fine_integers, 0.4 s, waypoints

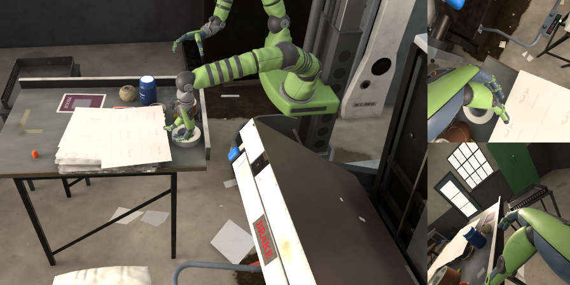R 575 -59 135, 32 86 -40, 94 -34 2, 118, tips 15 -28 141, 23 110 144, 6 110 144. L 712 516 107, 54 -35 -76, 64 -41 65, 35, tips 15 -17 147, 23 -66 144, 6 -66 144. Camera 780 1727 1120, -15 -74 -66, -99 16 4
57494,-5944,13522,-17968,-12838,-12007,11810,1508,-2774,14082,2315,11015,14384,617,11043,14375,71243,51566,10728,21830,11940,4346,3466,1517,-1668,14652,2296,-6625,14397,614,-6643,14405

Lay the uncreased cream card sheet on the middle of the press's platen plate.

57494,-5930,13522,-17958,-12838,-12021,11810,1507,-2774,14083,2316,11015,14384,617,11042,14376,72905,51662,5350,21544,12064,4607,3430,1517,-1663,14652,2354,-6589,14389,614,-6543,14405
